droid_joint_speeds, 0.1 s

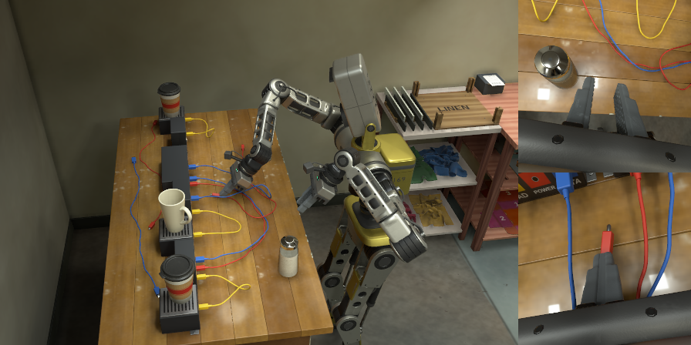R joints 119 12 -116 96 -105 64 91, 547 -13 1120, 65 -1 -76, -2 -100 -1, 0. L joints 151 77 -98 122 -71 98 39, 344 298 1302, 57 -10 -82, -17 -99 0, 24. Torso joints 474. Base. Camera 697 1521 2411, -14 -78 -61, -98 18 0

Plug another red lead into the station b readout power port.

[0.00, 0.00, 0.00, 0.00, 0.00, 0.00, 0.00, 1.00, 0.00, 0.00, 0.00, 0.00, 0.00, 0.00, 0.00, 0.78, 0.000, 0.000, 0.000, 0.00]
